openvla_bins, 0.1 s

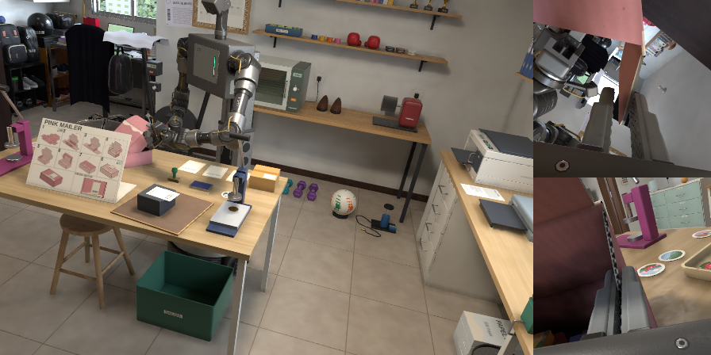R -764 -246 2204, -78 11 -61, -61 -35 71, 3. L -597 -256 2081, -70 -37 61, -17 -75 -64, 16. Base. Camera 914, 13 -90 -42

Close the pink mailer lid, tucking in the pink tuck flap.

128 128 128 128 128 128 11 128 127 129 128 128 128 37 128 128 128
